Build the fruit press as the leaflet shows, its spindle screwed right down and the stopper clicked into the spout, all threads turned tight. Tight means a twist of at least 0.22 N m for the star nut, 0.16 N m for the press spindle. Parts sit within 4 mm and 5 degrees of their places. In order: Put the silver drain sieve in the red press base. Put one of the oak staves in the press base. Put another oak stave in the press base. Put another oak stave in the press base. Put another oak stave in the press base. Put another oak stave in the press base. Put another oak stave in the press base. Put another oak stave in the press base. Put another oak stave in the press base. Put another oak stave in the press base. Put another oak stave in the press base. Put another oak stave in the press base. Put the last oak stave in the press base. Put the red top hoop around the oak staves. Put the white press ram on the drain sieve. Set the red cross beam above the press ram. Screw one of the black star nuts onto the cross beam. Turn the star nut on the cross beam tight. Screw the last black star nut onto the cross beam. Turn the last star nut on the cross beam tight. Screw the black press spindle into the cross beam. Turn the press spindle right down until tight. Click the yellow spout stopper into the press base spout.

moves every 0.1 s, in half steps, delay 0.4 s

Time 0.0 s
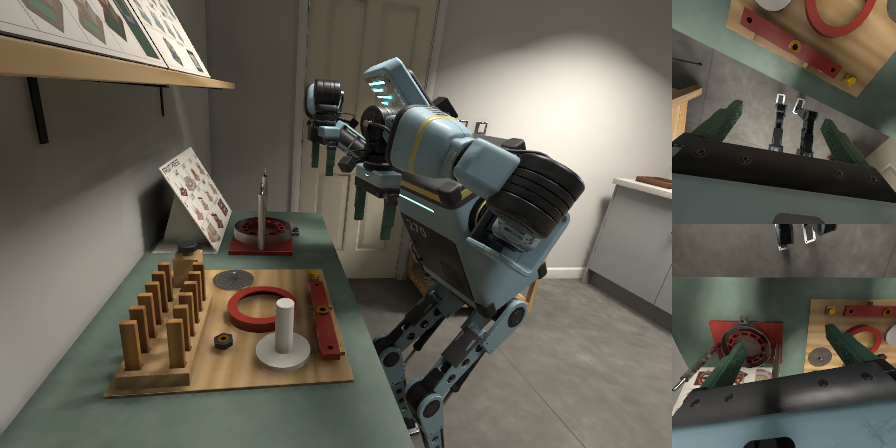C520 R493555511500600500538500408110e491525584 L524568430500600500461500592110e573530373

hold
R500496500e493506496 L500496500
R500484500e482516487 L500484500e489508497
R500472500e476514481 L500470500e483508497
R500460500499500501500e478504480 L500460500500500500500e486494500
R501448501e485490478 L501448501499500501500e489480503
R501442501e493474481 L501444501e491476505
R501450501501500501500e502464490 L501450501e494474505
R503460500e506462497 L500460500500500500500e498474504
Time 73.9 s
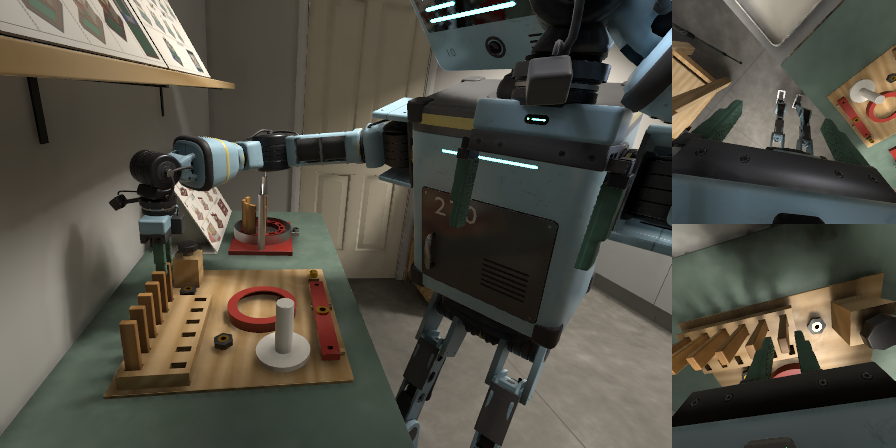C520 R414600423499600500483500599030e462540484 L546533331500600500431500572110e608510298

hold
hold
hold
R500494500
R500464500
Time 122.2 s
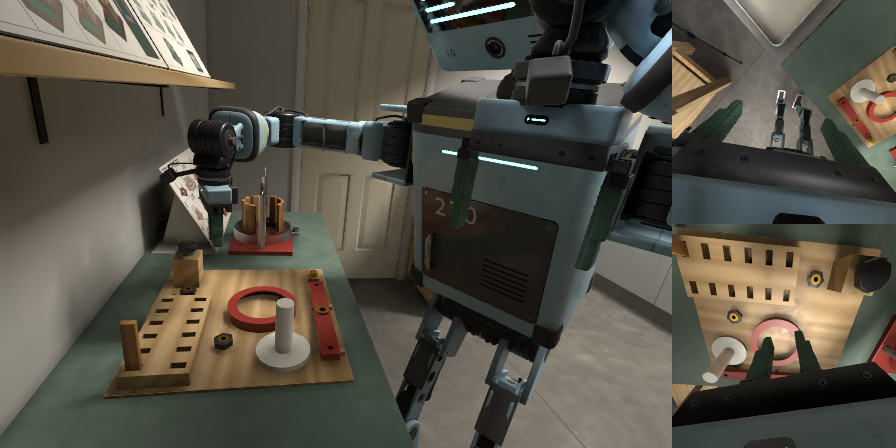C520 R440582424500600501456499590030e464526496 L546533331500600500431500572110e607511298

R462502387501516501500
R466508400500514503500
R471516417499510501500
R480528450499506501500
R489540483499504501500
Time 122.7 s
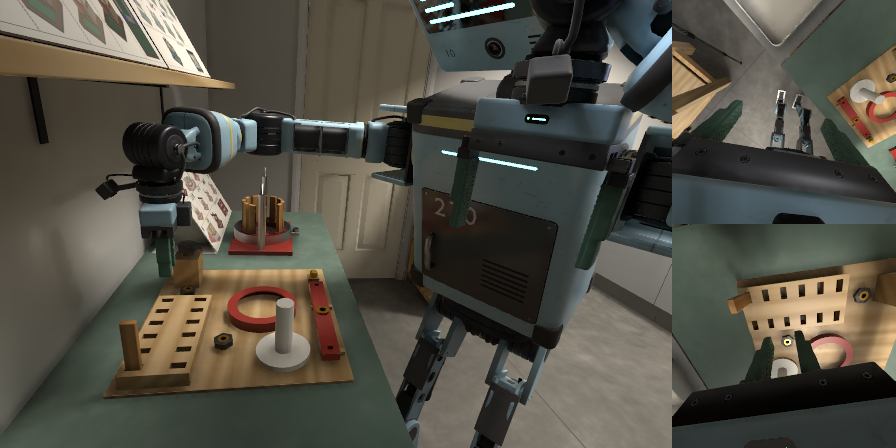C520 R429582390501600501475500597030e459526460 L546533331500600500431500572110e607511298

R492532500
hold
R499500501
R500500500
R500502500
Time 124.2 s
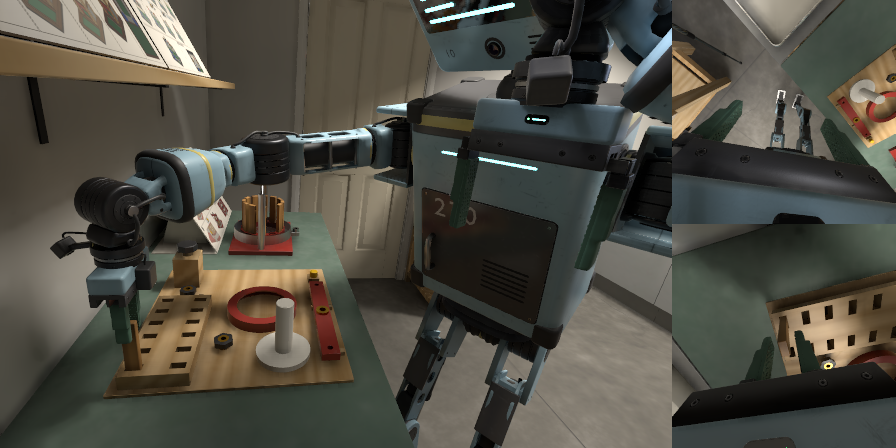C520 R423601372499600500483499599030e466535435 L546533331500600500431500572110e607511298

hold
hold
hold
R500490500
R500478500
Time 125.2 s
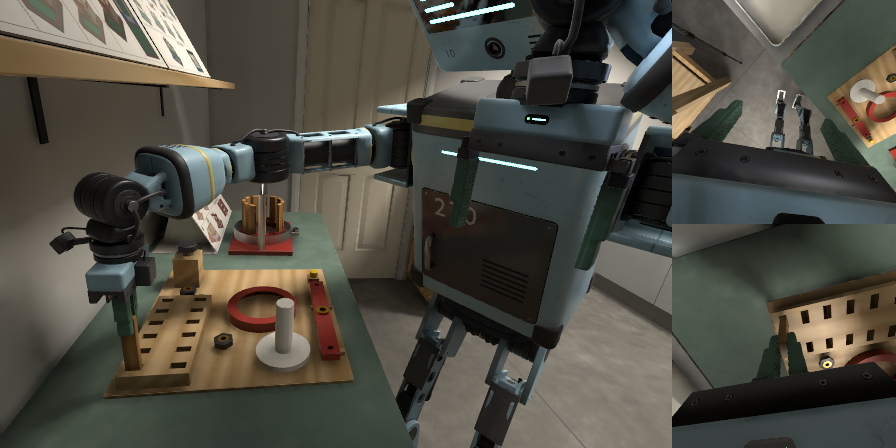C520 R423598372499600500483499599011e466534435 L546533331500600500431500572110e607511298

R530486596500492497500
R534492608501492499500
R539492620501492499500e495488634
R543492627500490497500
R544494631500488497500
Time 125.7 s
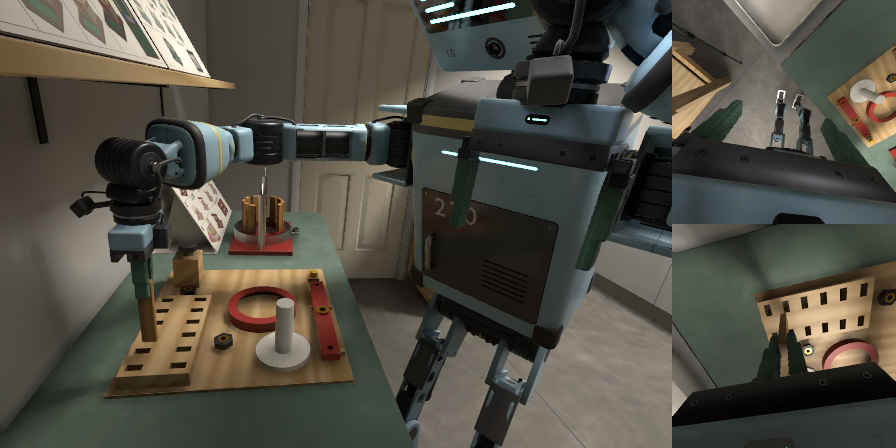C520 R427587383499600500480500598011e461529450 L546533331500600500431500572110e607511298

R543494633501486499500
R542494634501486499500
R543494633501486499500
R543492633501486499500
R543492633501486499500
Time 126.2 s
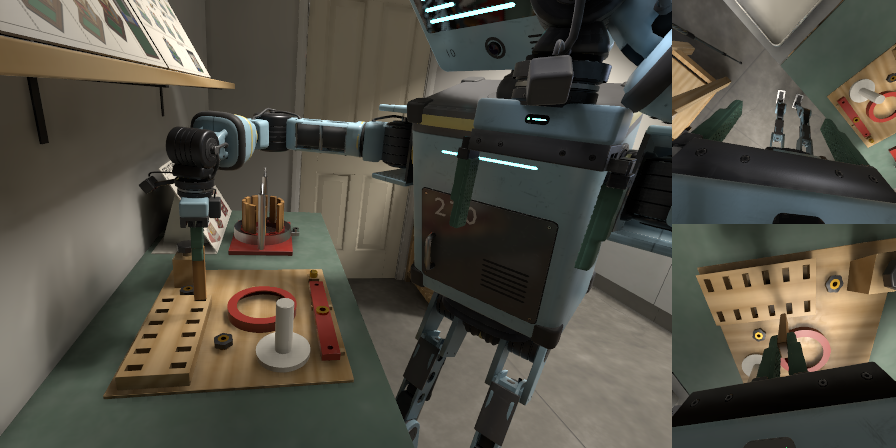C520 R438585417499600500471500596011e461527486 L546533331500600500431500572110e607511298

R543494633500486497500
R544494631500486497500
R543492630501486499500e612500595
R543492630501486499500e619506583
R542492628500488500500e627504570
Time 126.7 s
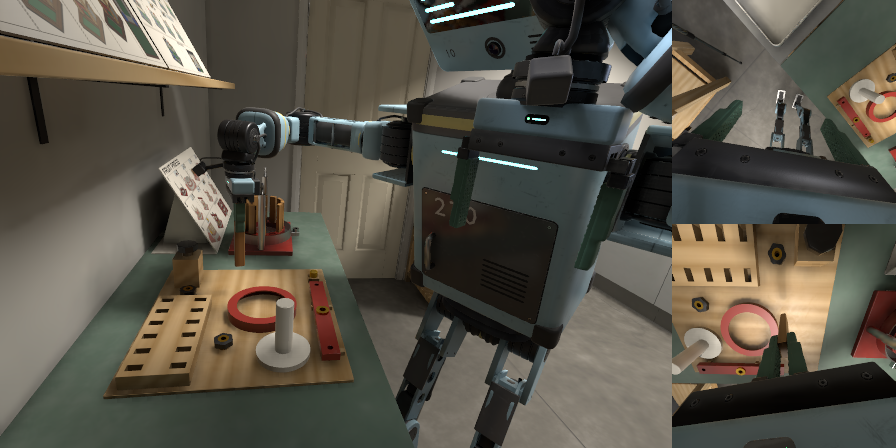C520 R448582449499600500460499592011e477526520 L546533331500600500431500572110e607511298

R542494631501488499500e631502557
R537492633501488499500e623502540
R523492629500488500500e607500526
R496494627500490500500e573498513
R471500618501492499500e535498505
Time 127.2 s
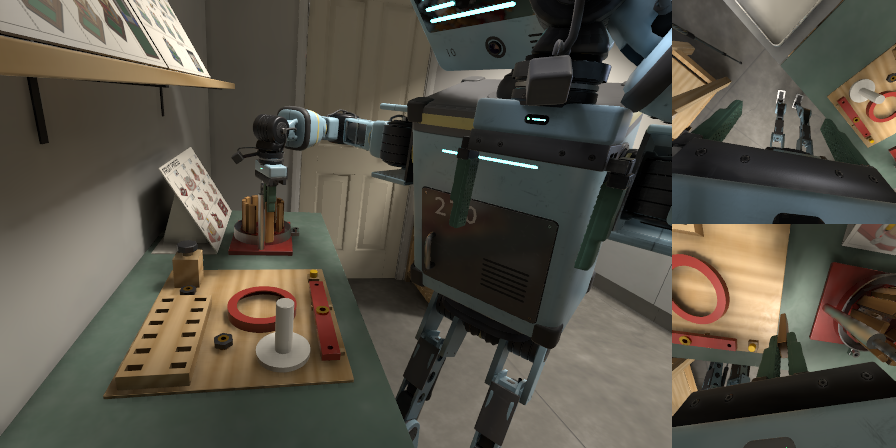C520 R461580488500600500448500585011e508526545 L546533331500600500431500572110e608511298

R451508593503492500500e497500500
R450520564501494501500e482502498
R468536533e484506498
R487538510501498501500
R496522498
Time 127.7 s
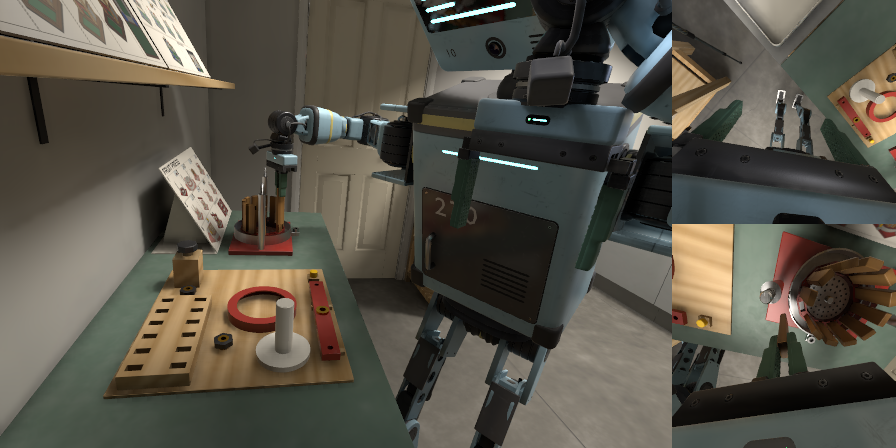C520 R463579520501600500441501580011e533526551 L546533331500600500431500572110e607511298

hold
hold
hold
R499518499
R497536497499500501500
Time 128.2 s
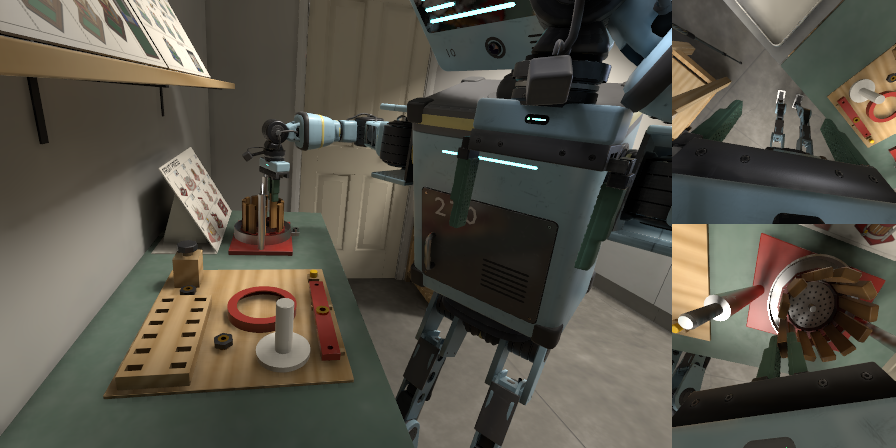C520 R456586529500600501438500578011e529527551 L546533331500600500431500572110e607511298

R497538497
R499534499e500512500
R500530500
R500526500
R500516500
hold
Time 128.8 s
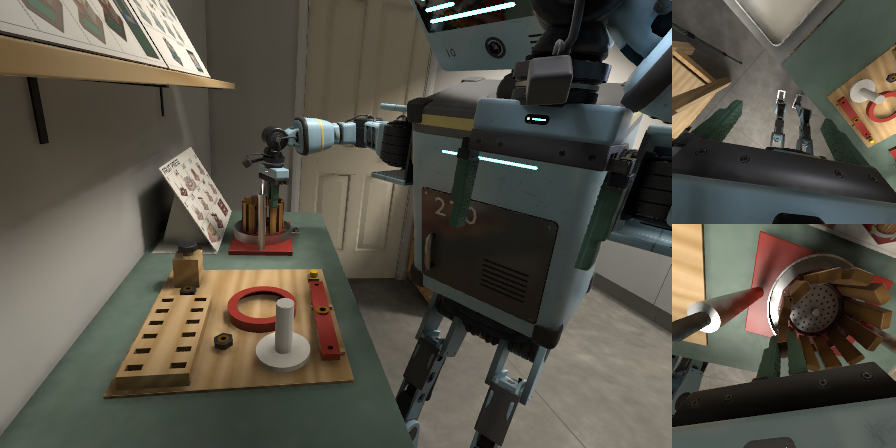C520 R456591528500600500438500578011e529527551 L546533331500600500431500572110e607511298

hold
hold
R500508500500500500535
hold
hold
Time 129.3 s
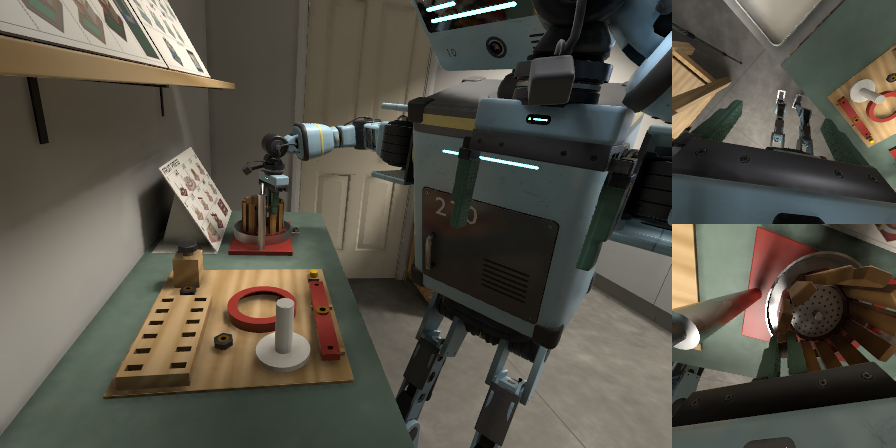C520 R456596528499600500438499578011e528529551 L546533330500600500431500572110e607511298

hold
hold
hold
R500482500
R500456500
R509446492e513494502
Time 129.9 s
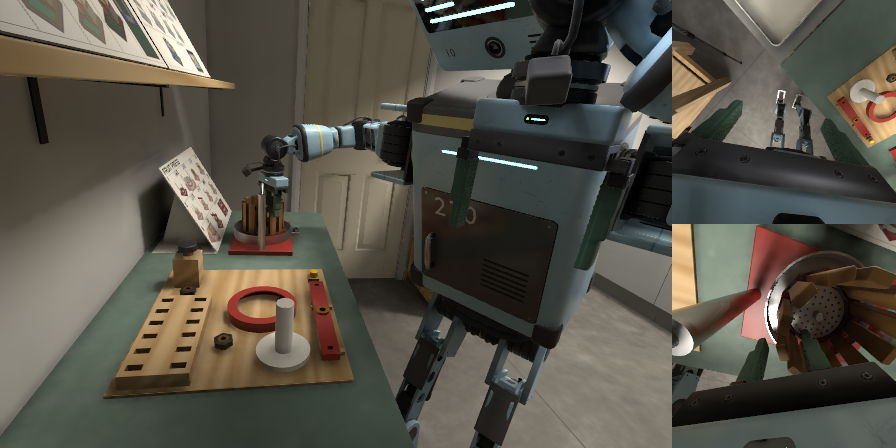C520 R455598528499600500438499578046e528529551 L546533331500600500431500572110e607511298

R523454475e516498502
R540468452e520496503
R553480425e520494503
R545478402e493496498
R520462387e451496492
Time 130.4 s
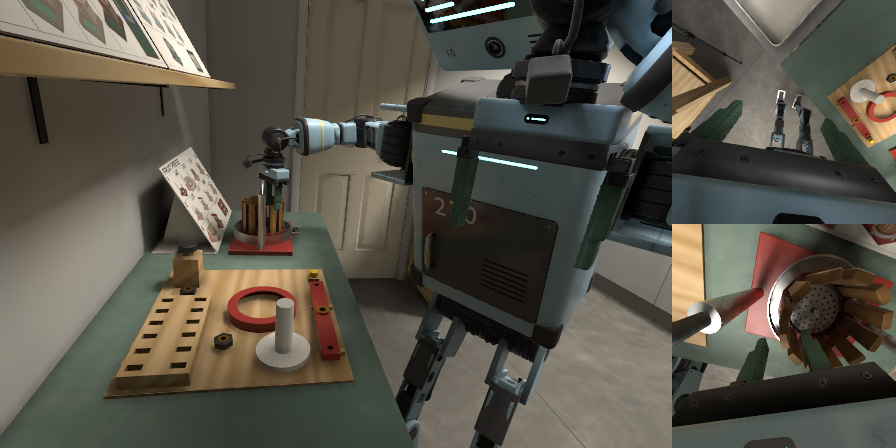C520 R456590528499600500438499578046e530528551 L546533331500600500431500572110e607511298

R493448382e416496484
R478442386500500497500e392496473
R469450392e385496463
R462466396e388494454
R456502412e404492451
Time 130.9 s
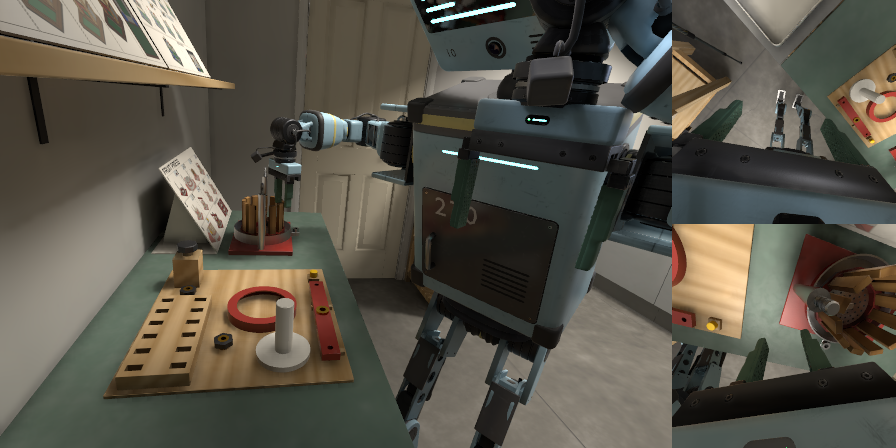C520 R466581506499600500438499578046e529526551 L547533331500600500431500572110e607511298

R451540436e429498460
R457562461
R472560479
R487546493
R496518498
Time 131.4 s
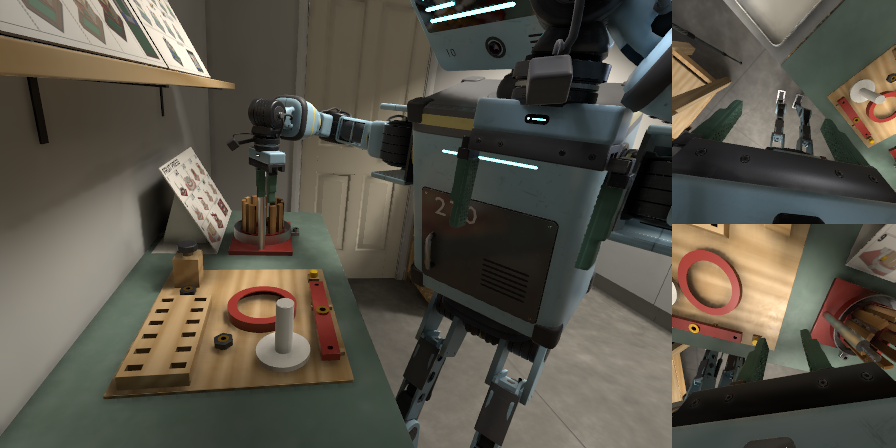C520 R457572477500600501438499579046e500525540 L546533331500600500431500572110e607511298

hold
hold
hold
B496500500
B483501500
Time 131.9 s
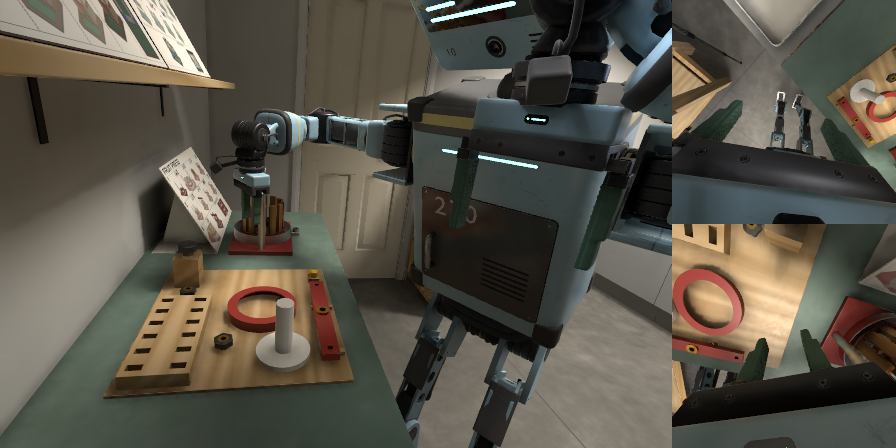C520 R450584471500600500438500578046e492525535 L546533331500600500431500572110e608510298

B468503500
B457504500
B454504500
R501500501 B461503500
B476502500
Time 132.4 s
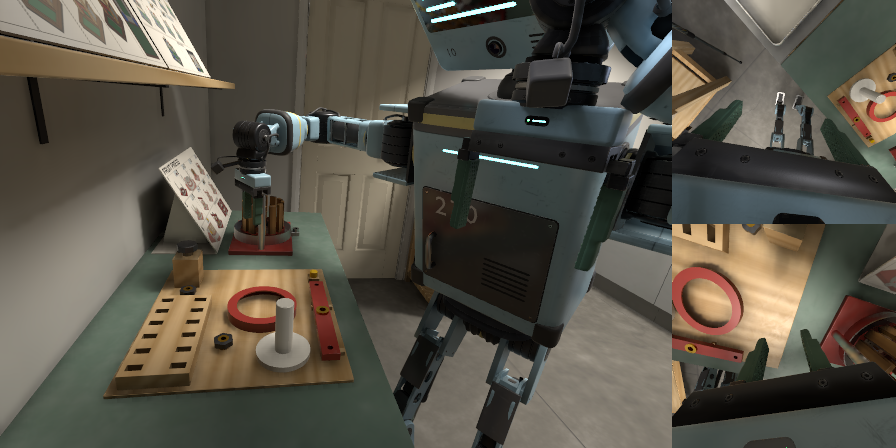C520 R451585472500600501438500578046e495525537 L547534331501600501431500572110e610510300

hold
hold
hold
hold
hold
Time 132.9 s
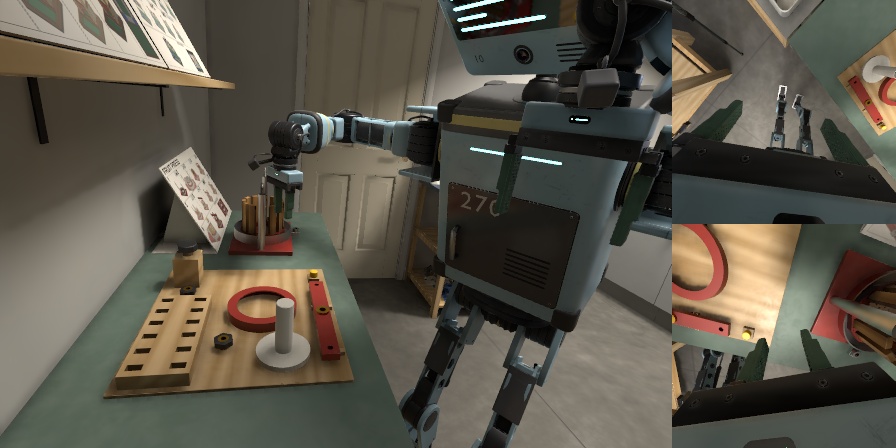C520 R470584487499600500438500578046e511525550 L566533346500600500431500572110e626510312

hold
hold
hold
hold
hold
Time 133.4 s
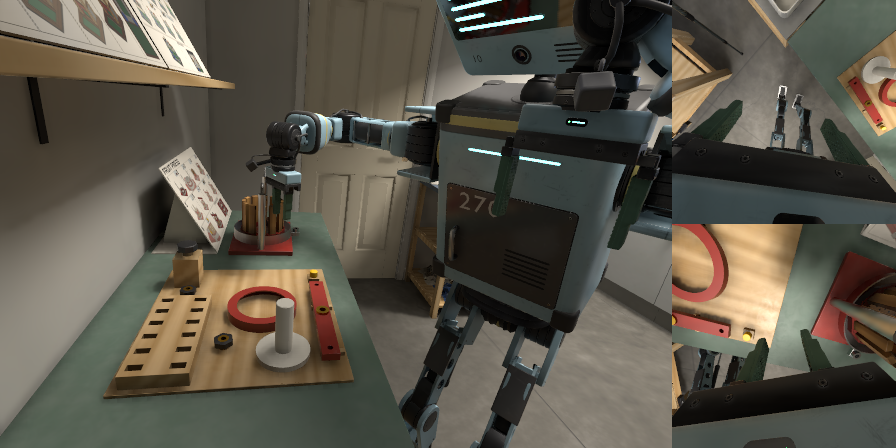C520 R468584486500600500438500578046e510525550 L564533345500600500431500572110e626510312

R497492491
R494490476
R484510449
R478536424
R473554407500498500500
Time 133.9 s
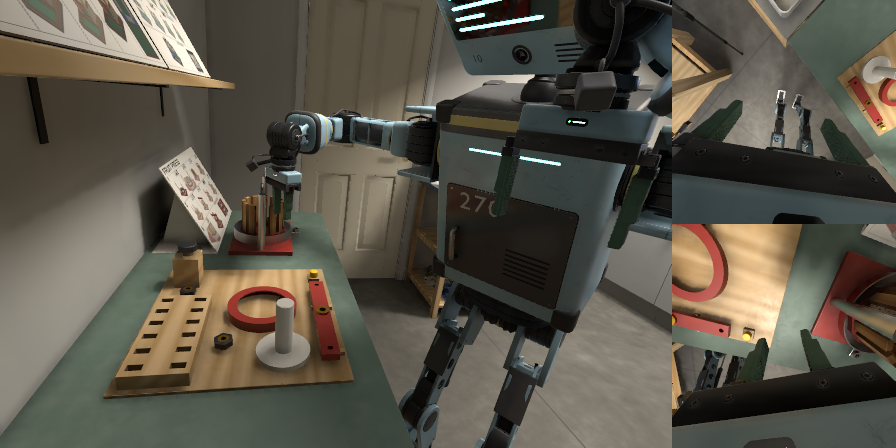C520 R468584486500600500438500578046e511525550 L564533345500600500431500572110e626510312

R472560397
R470562393
R470562396
R473564407499498501500e452520408
R477564423
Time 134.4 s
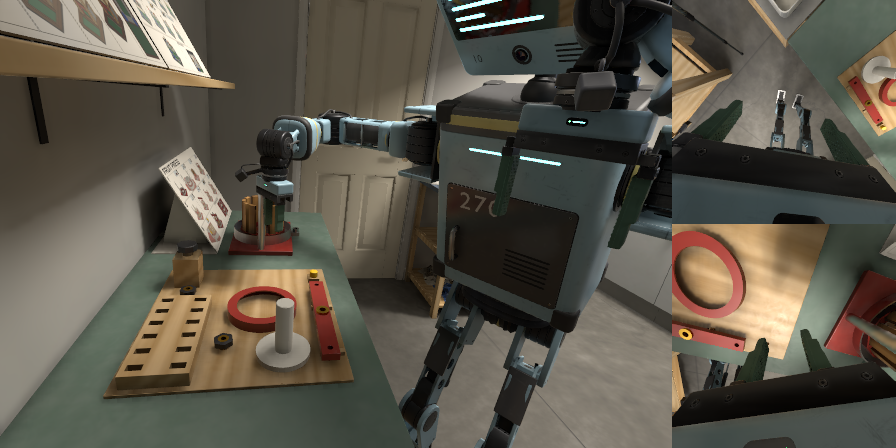C520 R464590470500600500437500578046e498526538 L564533345500600500431500572110e626510312

R484556454
R496548484
R499528499
hold
hold
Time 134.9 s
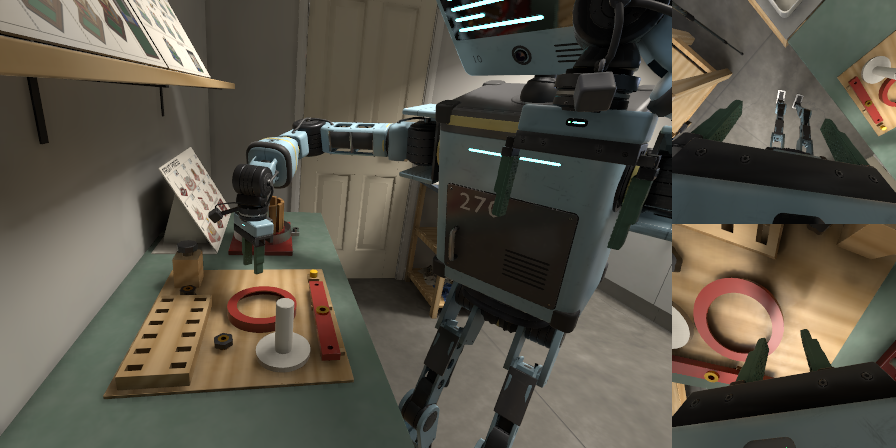C520 R456607444500600500436500577046e483532513 L564533345500600500431500572110e626511312

hold
R500518500
R500538500
R501544499
R499534499
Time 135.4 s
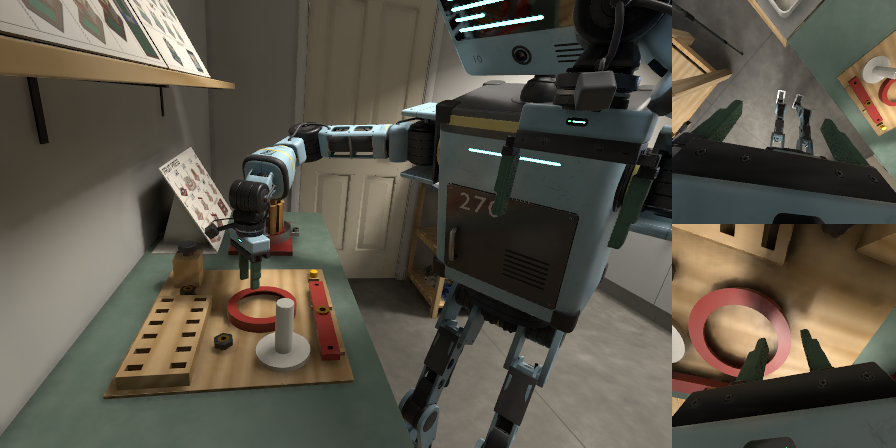C520 R456614442499600500436500577046e482534510 L564533345500600500431500572110e626511312

R500520500
hold
hold
R500500500
R500500500500500500460
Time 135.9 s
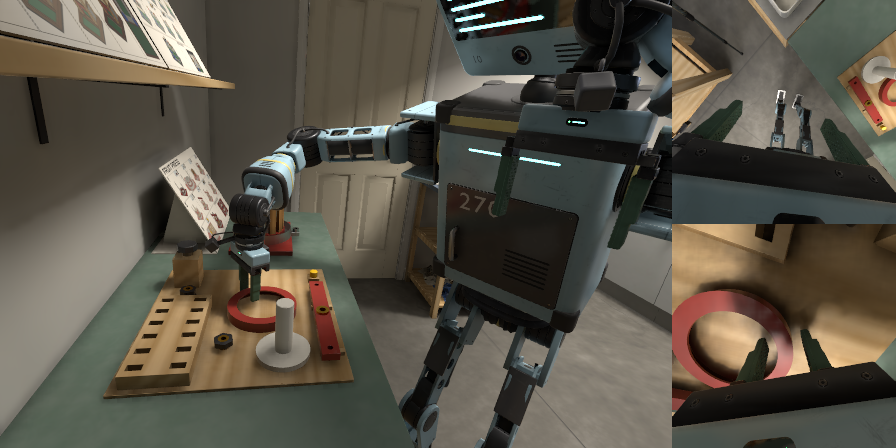C520 R456622442500600500436500577046e482537508 L564533345500600500431500572110e626511312

R500500500500500500460
R500500500500500500464
hold
R500496500
R500478500
R498454504500498500500
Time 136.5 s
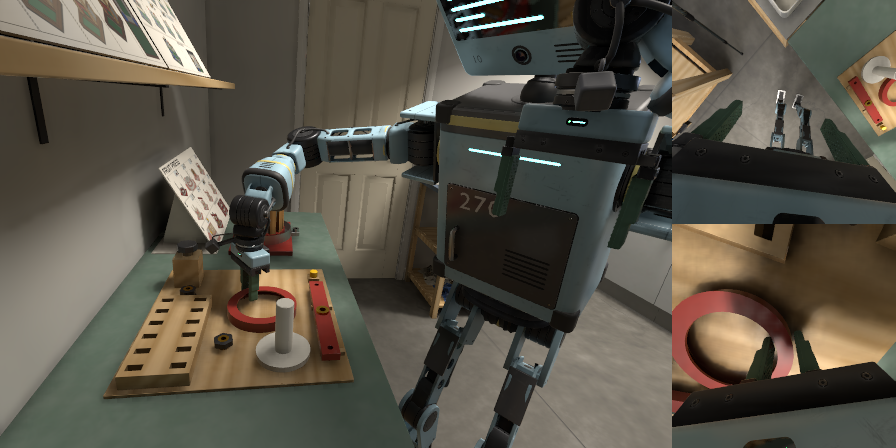C520 R456623442499600500436500577022e482538508 L564533345500600500431500572110e626511312

R501432524500496500500
R503422550500494500500
R504416574499492499500
R507418592499490499500
R510418598499490499500
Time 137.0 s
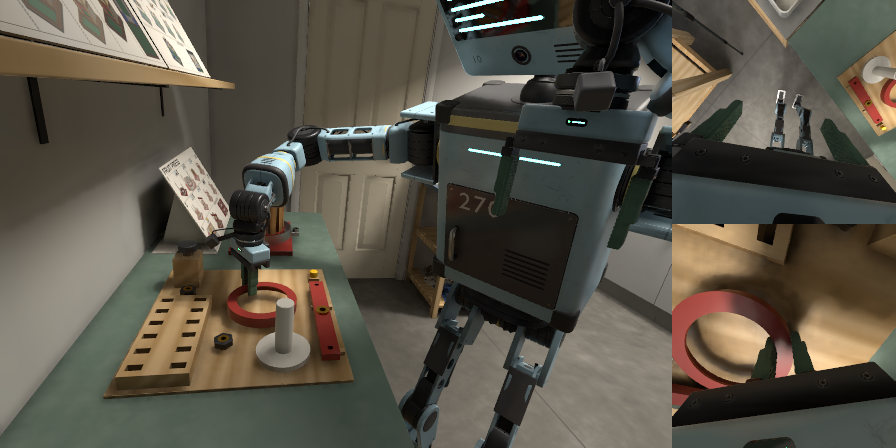C520 R456618442499600500436499577020e482536510 L564533345500600500431500572110e626511312

R511418599501488499500
R509418599501488499500
R509420599501488499500
R509420599499486499500
R507420601499486499500e562498554
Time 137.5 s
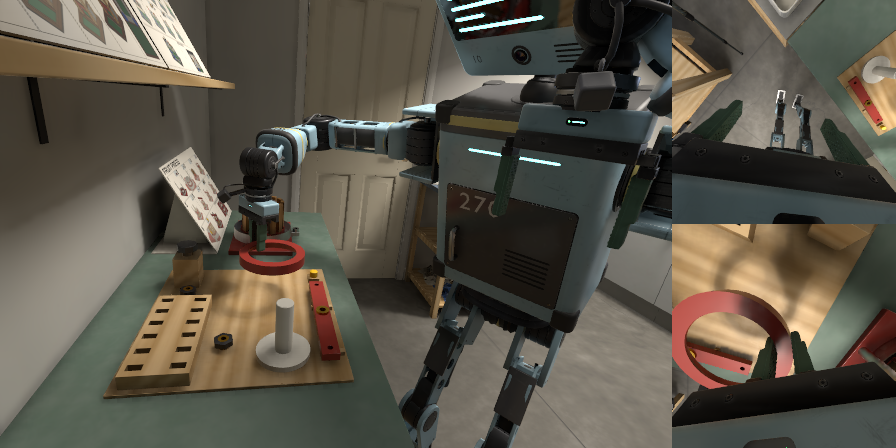C520 R457596462499600500430500571020e492528531 L564533345500600500431500572110e626511312

R500422602501486499500e555506544
R491428604501486499500
R481434608500486500500
R470442611500486500500
R456454611501488499500e513478507
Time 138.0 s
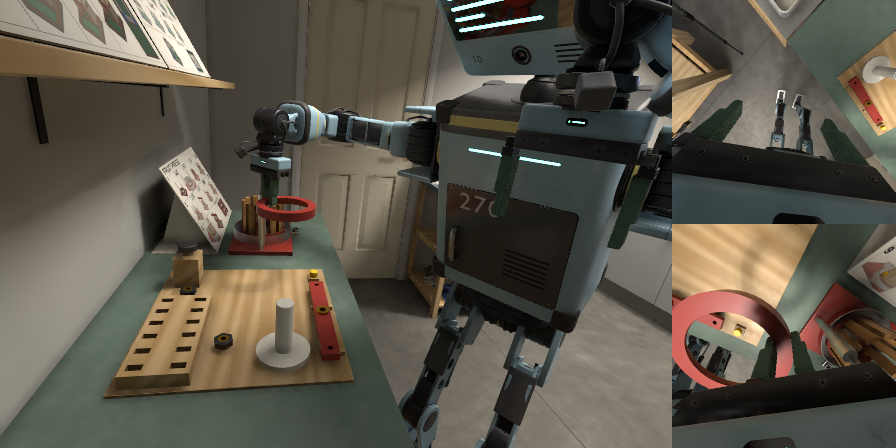C520 R459574490499600500421500562020e509525549 L564533345500600500431500572110e626511312

R442468607501488499500e503462500
R426488603500488500500
R417510595500488500500
R420540584501488501500
R431570573501490501500
